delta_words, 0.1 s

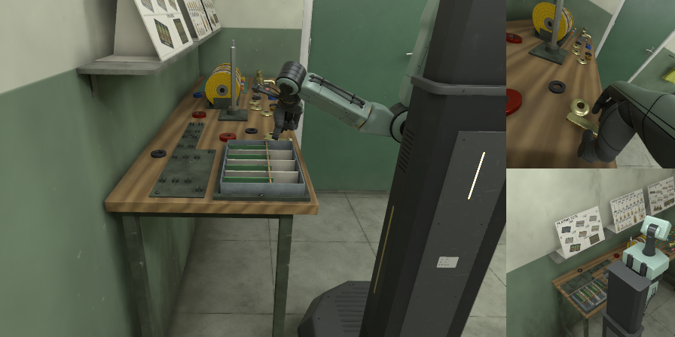R 94 389 1086, -15 98 9, 34 -3 94, 23, tips 22 27 129, 22 86 131, 8 52 89, -14 48 80. Base. Camera 407, 1 43 90, 100 -2 0

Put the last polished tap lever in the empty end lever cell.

R down 1 away 1 tipaway 0 close 1t500500500i500500500m500501500r500501499
